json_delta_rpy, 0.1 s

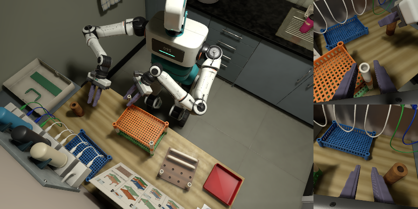R 575 -261 187, 70 -4 -71, -4 -100 1, 28. L 474 -79 210, 58 -40 -71, -57 -82 0, 40. Base. Camera 862 312 1163, -42 -22 -88, -48 88 1

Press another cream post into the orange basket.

{"left": {"position": {"x": -0.9, "y": 0.6, "z": 4.5}}}
